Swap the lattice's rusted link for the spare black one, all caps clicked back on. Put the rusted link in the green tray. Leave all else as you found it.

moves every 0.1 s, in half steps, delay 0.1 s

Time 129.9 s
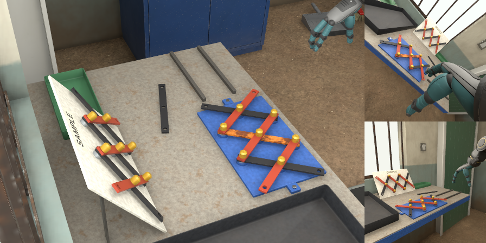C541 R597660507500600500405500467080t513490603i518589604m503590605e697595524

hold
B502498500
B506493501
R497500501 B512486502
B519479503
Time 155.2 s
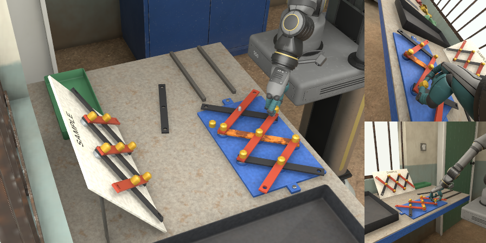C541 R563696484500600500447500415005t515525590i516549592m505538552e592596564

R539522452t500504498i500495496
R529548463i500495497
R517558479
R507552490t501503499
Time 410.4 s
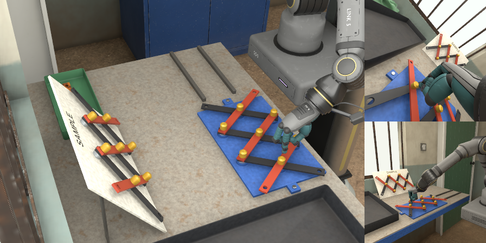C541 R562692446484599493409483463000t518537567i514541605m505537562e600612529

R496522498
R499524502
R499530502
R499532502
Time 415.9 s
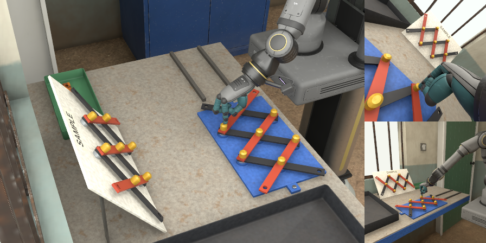C541 R531693473483598491409481463000t518537567i515539604m505537562e592603542

hold
Ri499503501
hold
Ri499504501
hold
R498522504
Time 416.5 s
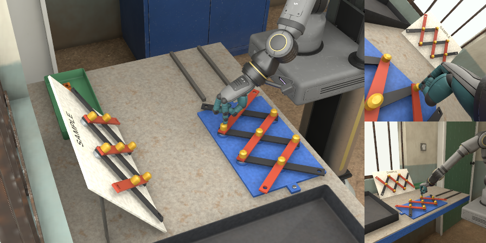C541 R531693473483598491409481463000t518537567i515538604m505537562e592603542

R499512502i499503501
R498502504
R499492502
R512484499i499505501
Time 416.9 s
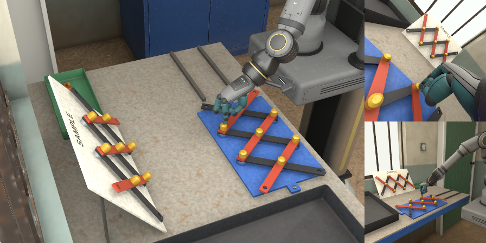C541 R532693473484598492409482463000t518537567i515539604m505537562e592603543

R529478494
R560478487i499503501
R582486482i500501500
R594494479i500499500
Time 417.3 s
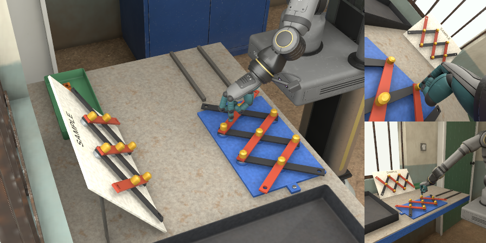C541 R538690472484598493409482463000t518537567i514541605m505537562e593601545

R592500480i500499500
R572508484
R550516488
R528522493
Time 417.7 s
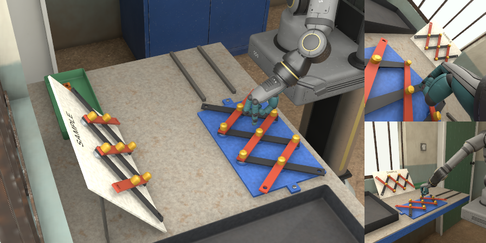C541 R551691469484598493409482463000t518537567i514540605m505537562e596602545

R512524499
R504524500
R501522503
R499528502
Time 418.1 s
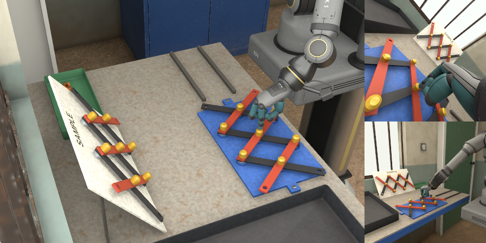C541 R552693468484598492409482463000t518537567i514540605m505537562e597602544

R499532502
hold
Ri500501500
Ri500499500
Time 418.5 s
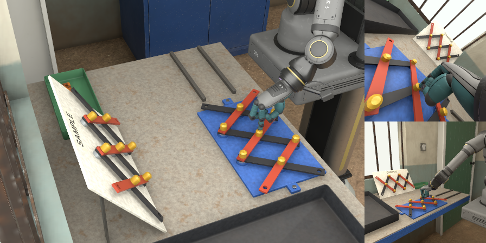C541 R552693468483598491409481463000t518537567i514541605m505537562e597602543

Ri500499500
Ri500501500
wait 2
R499520502i500501500
R499512502
R499502502i500501500
R500492504
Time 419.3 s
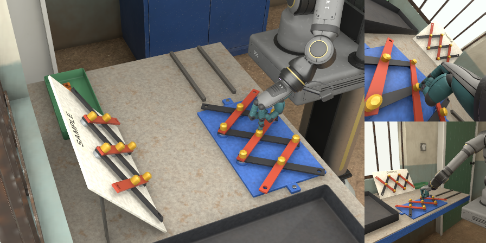C541 R552693468483598492409481463000t518537567i515540604m505537562e597602543

R506484514
R517476530
R530478554i500501500
R542486574i500501500
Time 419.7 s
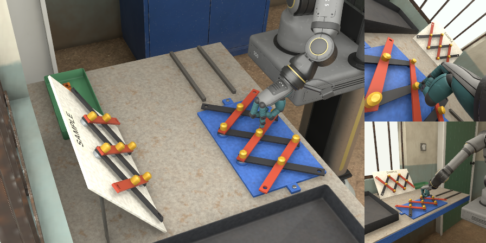C541 R554691471484598493409482463000t518537567i515539604m505537562e596600548

R549494583i500501500
R548500581i499500500
R537508566i499500500
R526518548i500501501
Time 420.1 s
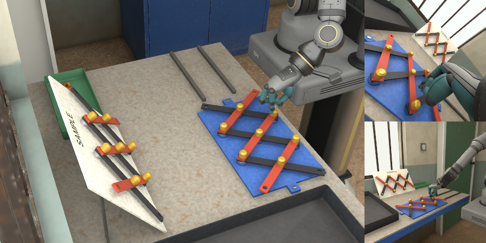C541 R561690482484598493409482463000t518537567i515538604m505537562e595597558

R514522527i500502501
R507524512
R502524505
R499524502
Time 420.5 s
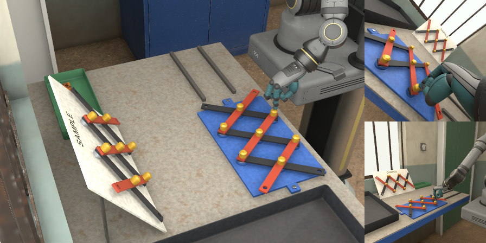C541 R564693487484598493409482463000t518537567i515540605m505537562e596597559

R499528502
R497530501
R496530503i499500500
Ri499501500
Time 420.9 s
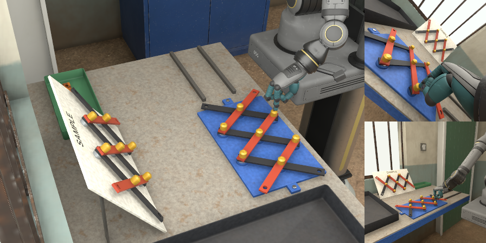C541 R564693487483598492409481463000t518537567i515540605m505537562e596597558

hold
hold
hold
R499520502
R499512502
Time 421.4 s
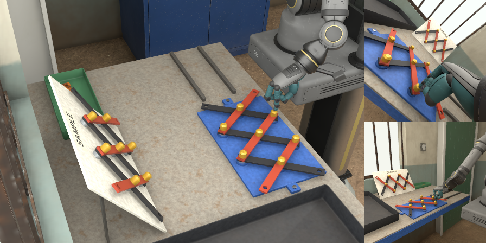C541 R564693486483598491409481463000t518537567i515539604m505537562e596597558

R499502502
R496492503
R484484506
R464476510i499503501
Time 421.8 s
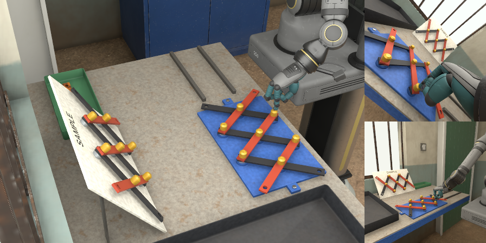C541 R564693487484598493409482463000t518537567i515539604m505537562e595597559

R438478514i500502501
R414486521
R405494523
R406500524
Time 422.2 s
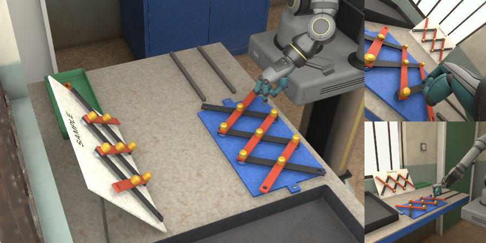C541 R553690489484598493409483463000t518537567i515541605m505537562e593596563

R426508520i500499500
R447518514
R470524508
R485524504
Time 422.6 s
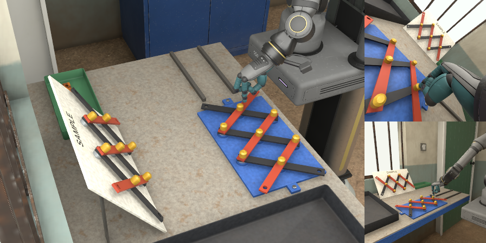C541 R544692492484599493409483463000t518537567i515540604m505537562e592597561

R495524502
R496524503
R499528502
R498532504i499503501
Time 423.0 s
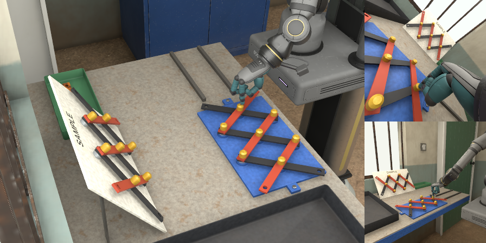C541 R543693491484598492409482463000t518537567i515537604m505537562e592597560

hold
Ri499504501
Ri499505502
hold
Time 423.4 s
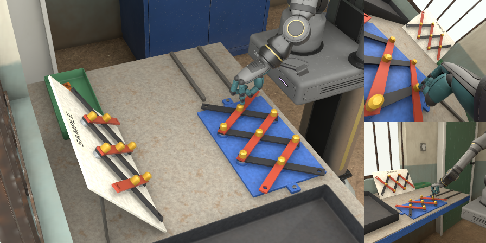C541 R543693491483598491409481463000t518537567i515537604m505537562e592597559

Ri499506502
hold
R499528502i499507502
R499516502
R500498504
R499474506504500495500i498508503
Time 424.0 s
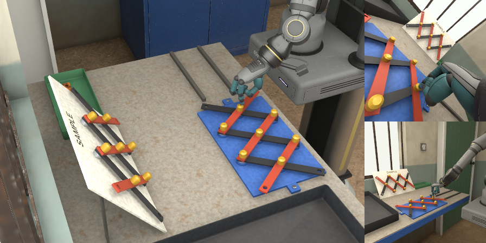C541 R543693491484598492409482463000t518537567i515539604m505537562e592597560

R497448510505500494500i498509503
R494422526506500487500i499503501
R497412543509500482500i501496499
R496420558510500480500i501494498
